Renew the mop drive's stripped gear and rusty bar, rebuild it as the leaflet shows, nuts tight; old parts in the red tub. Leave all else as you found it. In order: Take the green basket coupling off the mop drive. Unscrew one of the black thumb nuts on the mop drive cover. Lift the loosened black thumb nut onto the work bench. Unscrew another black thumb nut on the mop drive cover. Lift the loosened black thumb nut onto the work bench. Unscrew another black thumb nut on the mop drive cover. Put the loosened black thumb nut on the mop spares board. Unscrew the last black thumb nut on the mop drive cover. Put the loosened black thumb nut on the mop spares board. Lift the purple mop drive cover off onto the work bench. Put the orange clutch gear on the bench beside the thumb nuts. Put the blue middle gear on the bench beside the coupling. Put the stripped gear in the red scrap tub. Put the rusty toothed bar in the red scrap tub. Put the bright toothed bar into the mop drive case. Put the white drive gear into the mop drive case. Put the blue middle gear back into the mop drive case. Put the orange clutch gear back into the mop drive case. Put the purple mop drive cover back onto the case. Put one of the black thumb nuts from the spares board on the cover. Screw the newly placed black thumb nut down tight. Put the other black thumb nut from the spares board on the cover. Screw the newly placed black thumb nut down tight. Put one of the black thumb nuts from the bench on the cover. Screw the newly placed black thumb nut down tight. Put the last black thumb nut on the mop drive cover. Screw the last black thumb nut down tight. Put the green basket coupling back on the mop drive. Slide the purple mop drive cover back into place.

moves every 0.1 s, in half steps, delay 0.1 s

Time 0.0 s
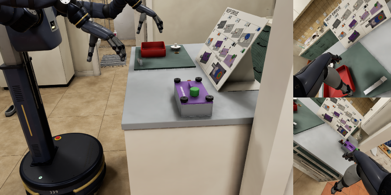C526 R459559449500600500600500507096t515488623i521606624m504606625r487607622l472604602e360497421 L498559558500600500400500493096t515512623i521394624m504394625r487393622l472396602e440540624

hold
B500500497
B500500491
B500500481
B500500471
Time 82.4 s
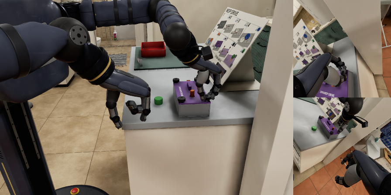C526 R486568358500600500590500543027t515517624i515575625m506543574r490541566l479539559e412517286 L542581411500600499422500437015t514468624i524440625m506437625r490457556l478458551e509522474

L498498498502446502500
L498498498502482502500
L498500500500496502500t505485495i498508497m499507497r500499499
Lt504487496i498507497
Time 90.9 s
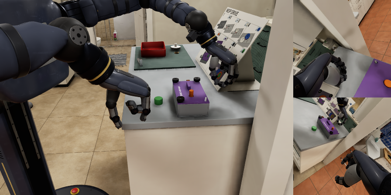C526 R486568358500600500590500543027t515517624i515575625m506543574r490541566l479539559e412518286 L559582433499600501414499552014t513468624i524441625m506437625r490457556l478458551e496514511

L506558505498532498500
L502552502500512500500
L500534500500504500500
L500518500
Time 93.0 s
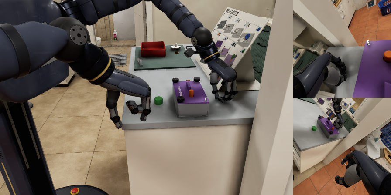C526 R486568358500600500590500543027t515517624i515575625m506543574r490541566l479539559e412517286 L560595434500600500428500569015t514468624i524441626m506437625r490457556l478458551e499505503

hold
hold
Lt501488496i499506498m500507497
Lt500497499i500501499m500502499
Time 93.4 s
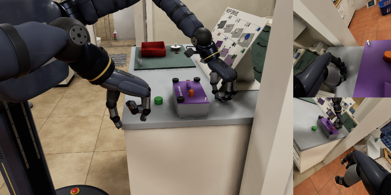C526 R486568358500600500590500543027t515517624i515575625m506543574r490541566l479539559e412517286 L560595434500600500428500569015t514468624i524441626m506437625r490457556l478458551e499504502

Lt500501500i500499500m500499500
Lt500502500i500497500m500498500
Lt500503500i500496500m500497500
Lt500505500i500493500m500495500r500500501l500500501
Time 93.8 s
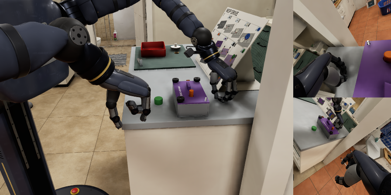C526 R486568358500600500590500543027t515517624i515575625m506543574r490541566l479539559e412517286 L560595434500600500428500569019t514471624i524438626m506434625r490457556l478458551e499504502

Lt501510500i499487500m500489500r500503503l500501504
Lm500492500r500502506l501503504
Li500493500m500496500r500501504l500501504
Lr500500503l500500502
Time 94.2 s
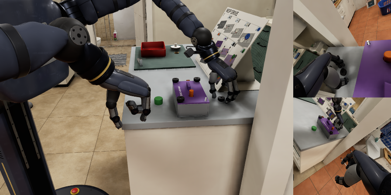C526 R486568358500600500590500543027t515517624i515575625m506543574r490541566l479539559e412517286 L560595434500600500428500569039t515480624i523426626m506425625r490460560l478460554e499504502

Lr500500502l500500502e499506506
Lr500500502
Lr500500502l501500502e499510508
L500498500r500500502
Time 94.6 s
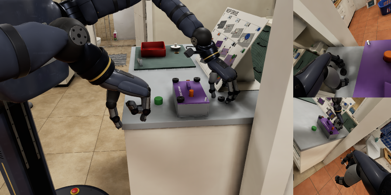C526 R486568358500600500590500543027t515517624i515575625m506543574r490541566l479539559e412518286 L560595434500600500428500569041t515481624i524425626m506425625r490459563l478461557e499505503

L500498502r500500502l501500502e499512510
L500492500r500500502e497512512
L498486500i500501500e495506512
L498474500l500500501e493508517
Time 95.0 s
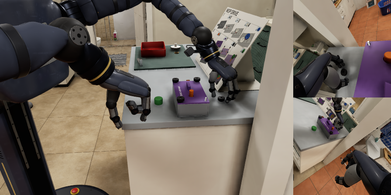C526 R486568358500600500590500543027t515517624i515575625m506543574r490541566l479539559e412518286 L560594434500600500428500569041t515481624i524425626m506425625r490459566l479461559e498508506

L498456500500510500500e488514529
L488432505500530500500e481522542
L473414512500552500500
L444422523500570500500
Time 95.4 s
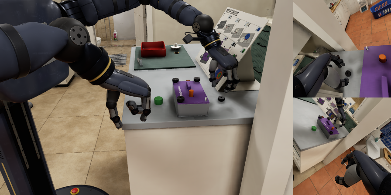C526 R486568358500600500590500543027t515517624i515575625m506543574r490541566l479539559e412518286 L557580436500600500444500583040t515481624i524426626m506425625r490459566l479461560e494512514

L420442533500582502500
L409470538500588502500
L405490538498588502500e477518532
L401504540500582502500e478514528
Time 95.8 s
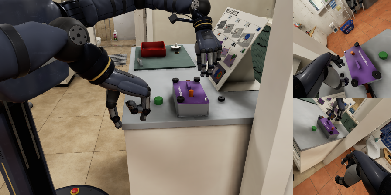C526 R486568358500600500590500543027t515517624i515575625m506543574r490541566l479539559e412518286 L538572443501600500505500600040t515481624i524426626m506425625r490459566l479461560e488516524

L403508540500572502500e478514526
L424514530500552502500e482508520
L453516518500530502500
L477516508500514504500
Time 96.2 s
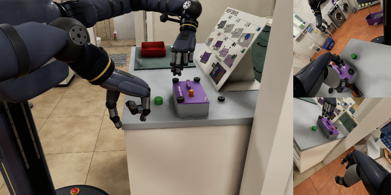C526 R486568358500600500590500543027t515517624i515575625m506543574r490541566l479539559e412518286 L522574450501600499543500590040t515481624i524426626m506425625r490459566l479461560e483518528

L490516503502506502500
L498512502
L500506500
L500502500
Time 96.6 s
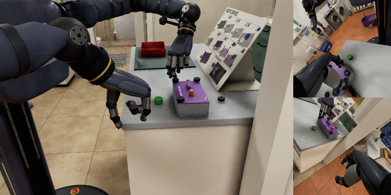C526 R486568358500600500590500543027t515517624i515575625m506543574r490541566l479539559e412518286 L521576451501600500546499589040t515481624i524426626m506425625r490459566l479461560e483519528

L500502500
hold
hold
hold
L498510502t500495500i500505500m500505500
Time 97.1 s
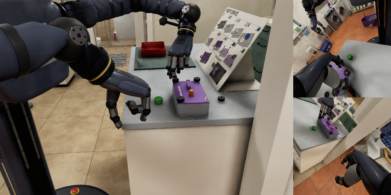C526 R486568358500600500590500543027t515517624i515575625m506543574r490541566l479539559e412518286 L521577451500600500546499589040t515481624i524426626m506425625r490459566l479461560e483519528

L498520502
L500522502i500506500m500505500
L500518502t500496500i500506500m500505500
L500510500t500496500i500506500m500505500
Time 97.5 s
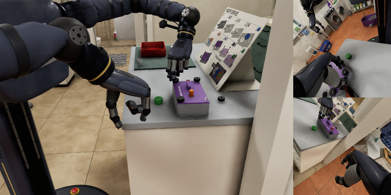C526 R486568358500600500590500543027t515517624i515575625m506543574r490541566l479539559e412518286 L521580451500600500546500589031t515477624i524431626m506430625r490459566l479461560e484520528

L500506500i500506500m500505500
Lt500496500i500506500m500505500
Lt500496500i500504500m500499500
Lt500496500i500500499m500499500
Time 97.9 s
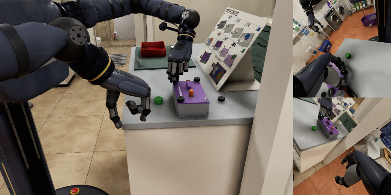C526 R486568358500600500590500543027t515517624i515575625m506543574r490541566l479539559e412518286 L521582451500600500546500589020t515472624i524438626m506436625r490459566l479461560e484521528

Lt500496500
Lt500501500i499502500
Lt500496499i499506499m500503499l500500499
Lt500494498i499508498m500504498r500500497l500500497
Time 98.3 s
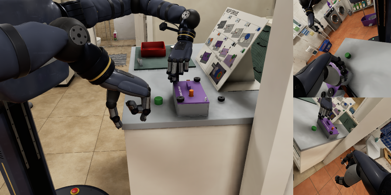C526 R486568358500600500590500543027t515517624i515575625m506543574r490541566l479539559e412518286 L521582451500600500546499589019t515470624i524438626m506434625r490459566l479461560e484521528

Li499506498l501500497
Lt501492498i499506499m500504499r500500497
Lt501490497r500500497l501499498
Lt501489497i499507498m500505499l501500498
Lr500500497l500500498
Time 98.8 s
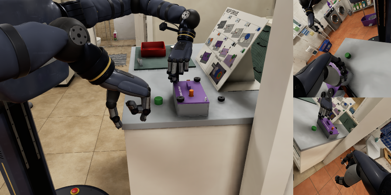C526 R486568358500600500590500543027t515517624i515575625m506543574r490541566l479539559e412518286 L521582451500600500546499589016t515469624i524440626m506436625r490459562l479460556e484521528

Lt501489497i498508497r500500497l500500498
Ll500500498
Lr500499497l500499498
L500500500500476500500t501487496m500505498l500499498
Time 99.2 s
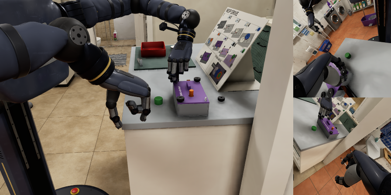C526 R486568358500600500590500543027t515517624i515575625m506543574r490541566l479539559e412518286 L521582451500600500546500589016t515469624i524440626m506436625r490459558l479460553e484521528

L500500500500432500500
L498500502500408500500r500499499l500499499
L498500502498410500500t502486496i499508498m500506498l500499499
L498500500498418500500t504484495i499509497m499508497
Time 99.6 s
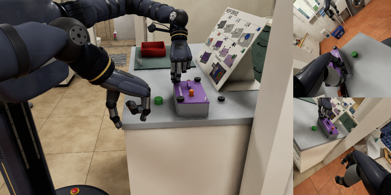C526 R486568358500600500590500543027t515517624i515575625m506543574r490541566l479539559e412518286 L521582451500600501496499600015t513468624i524440625m506436625r490458557l478459551e476522535

L500500498500422500500t504482495i498510497m499509497r499499499
L498500498500424500500t505481494i498511496m499510496
L498500500500426500500m500509497e490496503
L498500500500424500500
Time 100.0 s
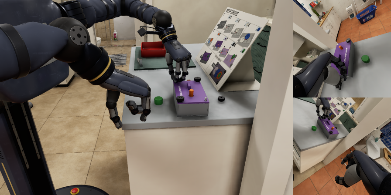C526 R486568358500600500590500543027t515517624i515575625m506543574r490541566l479539559e412518286 L521582451500600500436500577014t514468624i525441626m506437625r490457556l478458551e468524540

L500500498500422500500
L500500498500422500500
L500500500502416500500
L500500500502404502500
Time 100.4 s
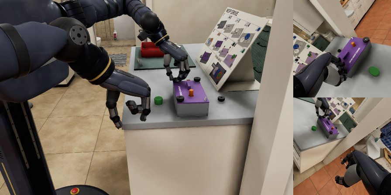C526 R486568358500600500590500543027t515517624i515575625m506543574r490541566l479539559e412517286 L521582451500600499404500526014t514468624i525441626m506437625r490457556l478458551e475522535

L500502498502394502500e589474416
L500502498502390500500
L500500500502386500500
L500500498502384502500e568480400
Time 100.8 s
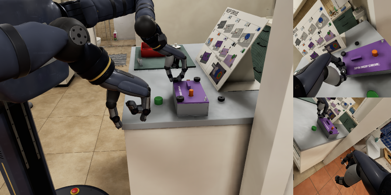C526 R486568358500600500590500543027t515517624i515575625m506543574r490541566l479539559e412518286 L521582451501600499410500457014t514468624i525441626m506437625r490457556l478458551e489518522

L500502498502386504500e552454399
L500502498502386504500e536444407
L498500498502402502500e522462432
L498500498502446502500t506482493i497511496m500509496
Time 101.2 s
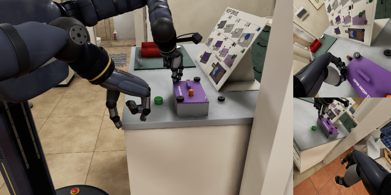C526 R486568358500600500590500543027t515517624i515575625m506543574r490541566l479539559e412518286 L521582450501600499473500404014t514468624i525441626m506437625r490457556l478458551e500510502

hold
Lt505483494i497510496m500508496
Lt504487496i497508497m500505498
hold
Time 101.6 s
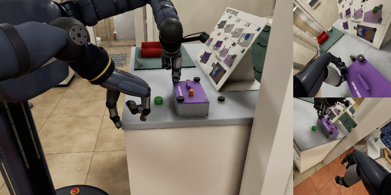C526 R486568358500600500590500543027t515517624i515575625m506543574r490541566l479539559e412518286 L521582450500600500488500401015t516468624i525441626m506437625r490457556l478458551e502509498

hold
Lt503486496i498510497m500506498
L500502500t503484495i498511496m500507497
Lt502487496i498509497m500505498
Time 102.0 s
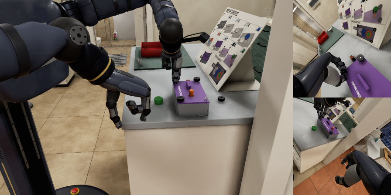C526 R486568358500600500590500543027t515517624i515575625m506543574r490541566l479539559e412518286 L521582450500600500488500401016t516469624i524440626m506437625r490457556l478458551e502509498

Lt502486496i498510497m500506498
Lt502484495
Lt502486496i498509497
Lt501494499i499504499m500503499
Lt500501500i500499500m500499500
L500502498500502500500t500502500i500498500m500498500
L500502498500508500500t500503500i500497500m500497500
L500502500500542500500t500504500i500496500m500496500
L498500502500582500500t500506500i500490499m500493500r500500503l500501503
L496498502500600500500t499505500i499492499m500496500r500501504e471486559
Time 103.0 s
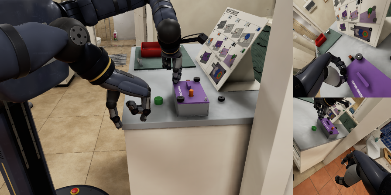C526 R486568358500600500590500543027t515517624i515575625m506543574r490541566l479539559e412518286 L521582450500600500473500404022t516472624i524437626m506433625r490457556l478458551e501509499

L496498502500604500500i499495499r500502507l501502506
L498500500500606500500m500501500l500501503
L498500500500606500500r500499503l500500503
L498500502498606500500r500500502l500500502
